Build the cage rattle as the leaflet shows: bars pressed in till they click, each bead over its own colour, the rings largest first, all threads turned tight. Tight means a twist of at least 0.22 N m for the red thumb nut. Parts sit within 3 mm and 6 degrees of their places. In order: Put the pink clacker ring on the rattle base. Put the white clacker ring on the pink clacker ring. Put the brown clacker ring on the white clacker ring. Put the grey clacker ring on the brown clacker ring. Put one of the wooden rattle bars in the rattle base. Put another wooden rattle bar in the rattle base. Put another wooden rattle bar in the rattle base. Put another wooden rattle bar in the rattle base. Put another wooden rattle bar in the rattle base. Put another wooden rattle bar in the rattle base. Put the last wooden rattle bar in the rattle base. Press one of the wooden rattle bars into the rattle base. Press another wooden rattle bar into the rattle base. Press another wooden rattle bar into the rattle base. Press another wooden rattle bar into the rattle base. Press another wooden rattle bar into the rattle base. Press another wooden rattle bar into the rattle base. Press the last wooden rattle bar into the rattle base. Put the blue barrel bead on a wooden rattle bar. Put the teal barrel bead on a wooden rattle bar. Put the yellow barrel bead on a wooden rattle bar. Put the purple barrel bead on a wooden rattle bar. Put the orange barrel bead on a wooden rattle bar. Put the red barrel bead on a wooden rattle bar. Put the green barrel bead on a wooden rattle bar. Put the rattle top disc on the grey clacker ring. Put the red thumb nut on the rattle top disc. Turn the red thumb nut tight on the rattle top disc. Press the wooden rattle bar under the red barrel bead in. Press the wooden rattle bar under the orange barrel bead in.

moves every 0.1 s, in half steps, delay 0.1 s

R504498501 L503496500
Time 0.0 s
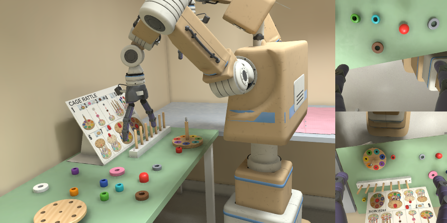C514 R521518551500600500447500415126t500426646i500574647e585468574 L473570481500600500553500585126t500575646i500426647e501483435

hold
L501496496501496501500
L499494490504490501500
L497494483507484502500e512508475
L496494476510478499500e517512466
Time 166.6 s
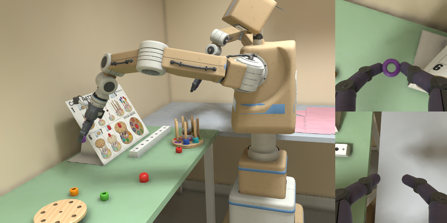C514 R531573663453586519538500592032t500475646i500524646e605499680 L417584522453588508493488599022t500520645i500481646e490513480

L579474510540416464500e507472507
L589484511536414462500e511462503
L597492511532414461500e513464499
L604500513527410459500e511472494
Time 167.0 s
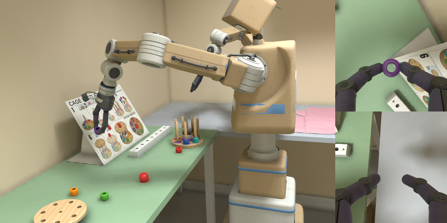C514 R531573663453586519538500592032t500475646i500524646e605499680 L434579524470595510435472571022t500520645i500481646e492506478

L604504513522410459500e510478493
L604504518516410459500e507484499
L603506523513410459500e504492501
L597506531509410458500e501496510
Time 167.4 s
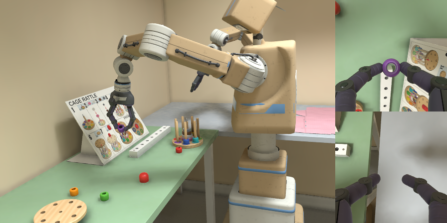C514 R531573663453586519538500592032t500475646i500524646e605499680 L455580528489599512402488513022t500520645i500481646e494502476

L594508539505408456500e497502517
L590508549499408456500e494504531
L586508556496410456500e490514538
L578508566492412457500e488520548
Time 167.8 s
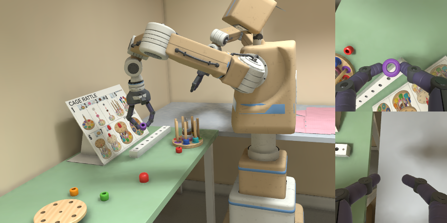C514 R531573663453586519538500592032t500475646i500524646e605499680 L474582537509599514415516450022t500520645i500481646e493503480

L574506576488412456500e489522561
L571506587482412456500e490528576
L567508594479414456500e492538583
L561508597475416457500e500534589
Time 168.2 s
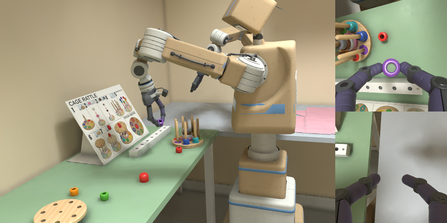C514 R531573663453586519538500592032t500475646i500524646e605499680 L490584554529594516468526409022t500520645i500481646e491508494

L558508597472418457500e509534592
L550506586471430461500e513536588
L541504571475442469500e516530574
L526502541486464480500e514516543
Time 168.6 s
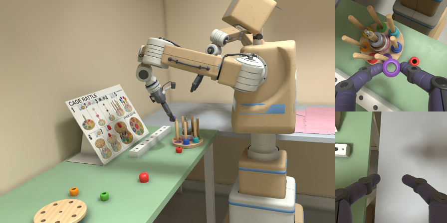C514 R531573663453586519538500592032t500475646i500524646e605499680 L501585574546587518527506404022t500520645i500481646e494515512

L511500511e506502511
L500498497501498499500e501502504
Le501500504
L503498497
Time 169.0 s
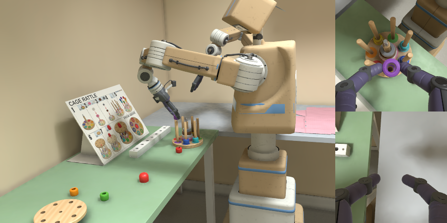C514 R531573663453586519538500592032t500475646i500524646e605499680 L503586577549585519537500407022t500520645i500481646e494515514

hold
hold
hold
L501498496
L500498494
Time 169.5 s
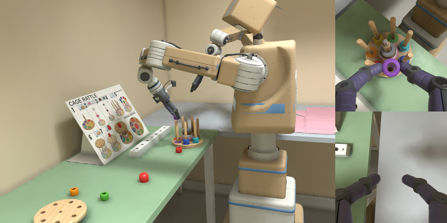C514 R531573663453586519538500592032t500475646i500524646e605499680 L503586578549585520536500407022t500520645i500481646e494515513

L499498493
hold
hold
hold
L503504500
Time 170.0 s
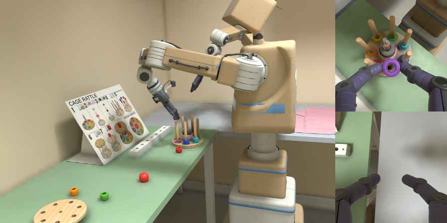C514 R531573663453586519538500592032t500475646i500524646e605499680 L503586577549585520536500407022t500520645i500481646e494515513

L500512503
L500516500
L501522499
L503534497
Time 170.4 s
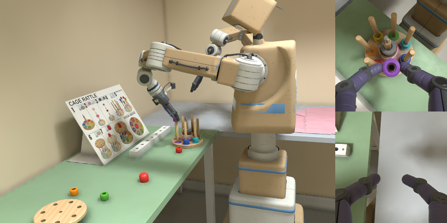C514 R531573663453586519538500592032t500475646i500524646e605499680 L503589578550585519536500407022t500520645i500481646e494517514

L503546497
L501556496
L501560496
L503562497
